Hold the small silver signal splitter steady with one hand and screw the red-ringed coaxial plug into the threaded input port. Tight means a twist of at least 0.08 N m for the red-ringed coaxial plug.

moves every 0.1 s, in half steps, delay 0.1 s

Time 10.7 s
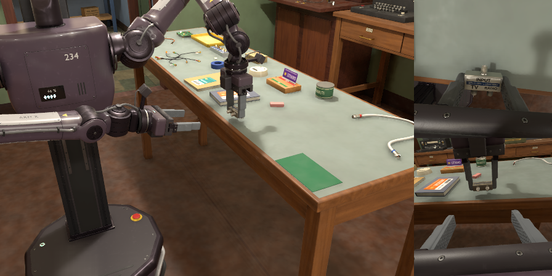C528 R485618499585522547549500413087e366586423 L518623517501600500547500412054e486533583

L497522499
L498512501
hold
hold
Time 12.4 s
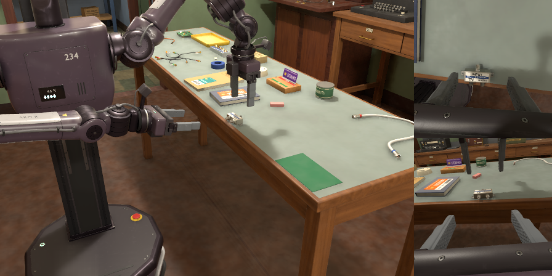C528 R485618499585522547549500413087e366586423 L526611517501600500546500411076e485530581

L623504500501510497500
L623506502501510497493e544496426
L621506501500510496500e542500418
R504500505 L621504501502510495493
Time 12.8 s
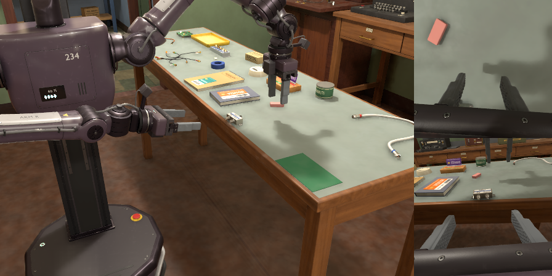C528 R486618499585523547549500413087e366586423 L553612517502600501539500408054e493528567

R519502513 L623506502502510495500
R537506523 L621506501500510496493
R549510531 L613508502500508496500
R555512535 L609506504500508496494e538556400
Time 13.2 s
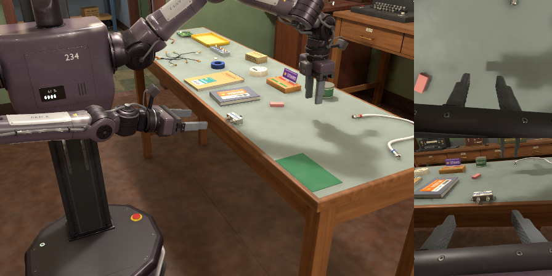C528 R492619503585523547549500413087e371587425 L579613517504600502532501405040e502532546

R558512536 L608504502499508494500e536572409
R554510533 L597502501500508496500e538592433
R543508527 L571502501501506497500e536594464
R527504516 L544500505501504497500
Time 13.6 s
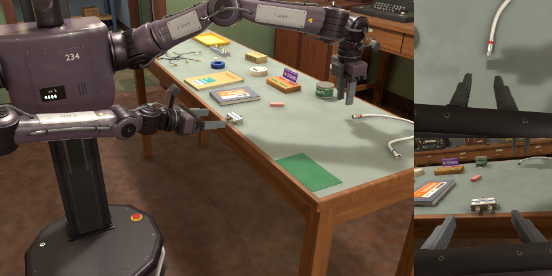C528 R504622510585523547549500413087e383590433 L602615517506600502527501404034e511547528

R510500509 L518498505
L502496504499500498497
L495496502499500498497
L495498502499500498497
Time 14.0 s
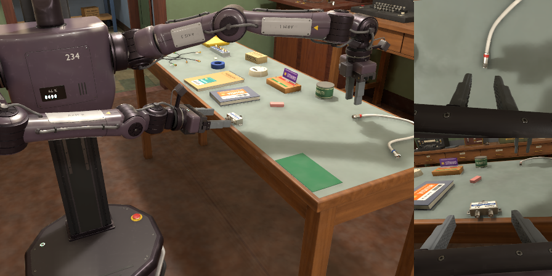C528 R507623512585522547549500413087e386591436 L606615518506600502526501403034e514556526

hold
hold
hold
L494498501
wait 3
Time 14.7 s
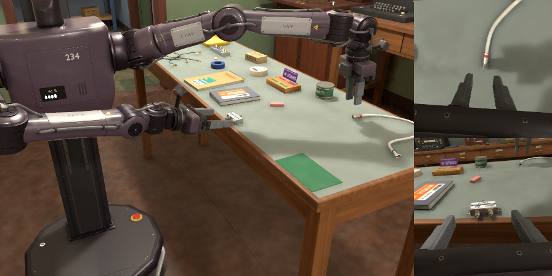C528 R507623512585522547549500413087e386591436 L606615518507600502526500403031e514556526

hold
L492498501
L490498502
hold
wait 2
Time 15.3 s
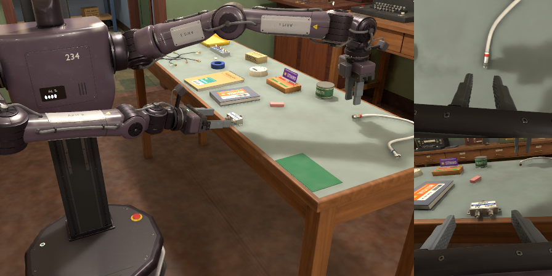C528 R507623512585522547549500413087e386591436 L606615518507600502525500403031e513554526

R515502509500500500494 L499512503500500500497
R530508517500500500493 L505526502e509526505
R536510521 L508536503500502500500e510528507
R532506518 L505538502e509532505
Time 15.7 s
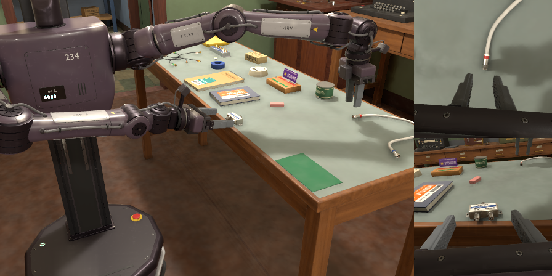C528 R511624513585522547549500413087e389592439 L607618518507600502526501403031e514557526

R524504515 L502532499e507528506
R519504513 L497524499e506522504
R510502509 L494520501
L495518502
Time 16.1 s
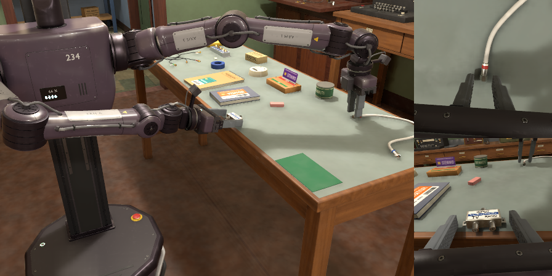C528 R517625517585523547549500413080e395593444 L609625518507600503525501403028e515561527

L495510502
hold
hold
hold
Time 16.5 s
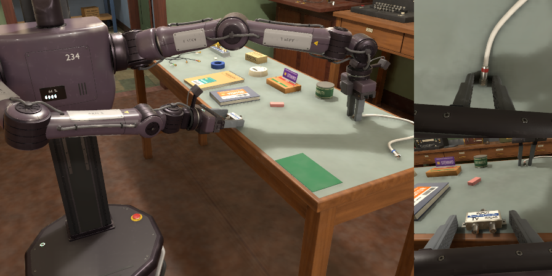C528 R518626517585523547549500413080e395594445 L609628518507600502525501403028e516562528

R498498501500500500460 L492498501497500499472
R498498501500500500460
R498496501500500500460 L492498501500500500500
R498498501
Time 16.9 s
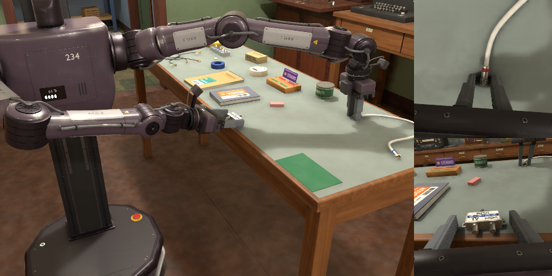C528 R518626517585523547549500413080e395594445 L609628518507600501525499403023e515561528

R498498501500500500460 L496498500
R496498502500500500460
R496498502500500500490
R498498501499500498490
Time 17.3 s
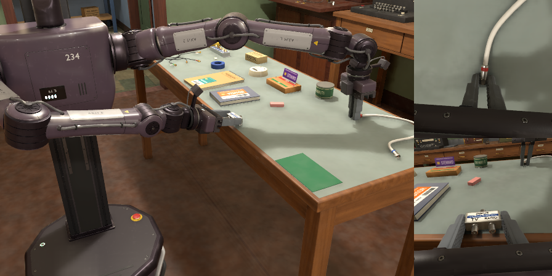C528 R518625517585523547549500413054e395593445 L609628518507600502525500403011e516562528

R498488501499500498490 L492486501
R498468501 L492468501
R496450500 L486448502
R496442500 L477436508503498501500
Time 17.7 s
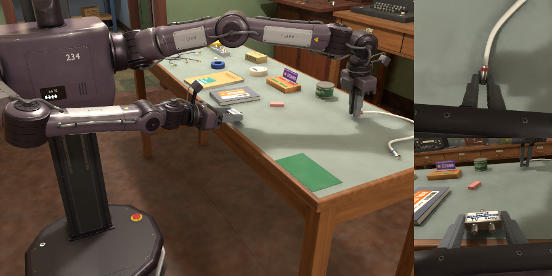C528 R518621517585522547548500413054e395592444 L609624518507600502525500403011e515560528

R496442502 L456440513504494500500
R498450501 L430460525505488502500
R496466502 L414474534508486503500
R496484502 L407484537509486505500
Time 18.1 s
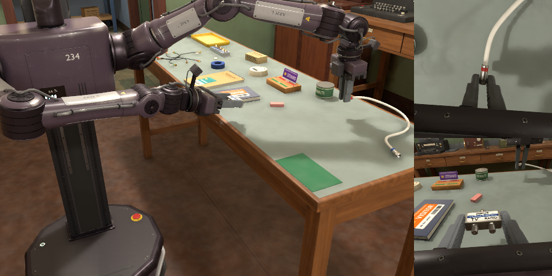C528 R518611517585522547549500413054e395586443 L601615520506600504529502404011e509543529

L406490535509484505500e459438527
L408492534509484505500e463450530
L409494527509486505500e467460534
L409494521509486505500e473472543
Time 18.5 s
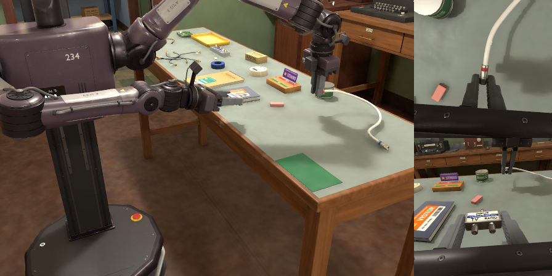C528 R518609517585522547549500413054e395586443 L579612529502599511541509409011e498526537

L412494513508488503500e481484550
L414496508508490503500e485492550
L425498503506490504500e493500543
L443500499505492502500e499506533
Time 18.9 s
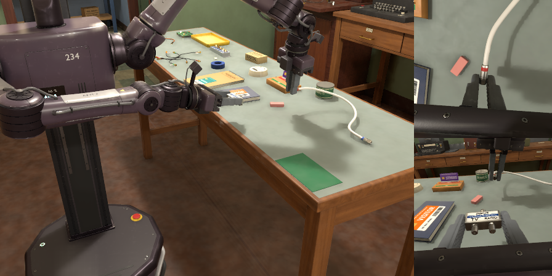C528 R518609517585522547549500413054e395586443 L562611531500599516548514413011e492521549

L462500499503496503500e504508520
hold
R498498501
hold
